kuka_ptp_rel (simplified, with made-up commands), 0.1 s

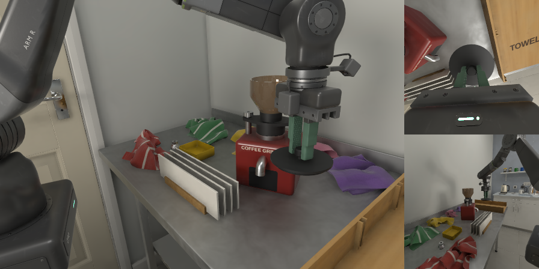R joints 15 47 64 0 69 -15, 623 -220 191, 0 0 -100, -1 -100 0, 23. Torso joints 460. Base. Camera 306 -564 396, 31 88 -35, 93 -36 -7

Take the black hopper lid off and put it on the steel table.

PTP_REL {A1 0.04, A2 1.70, A3 0.92, A4 0.00, A5 -2.62, A6 -0.04}
GRIP(17.7)
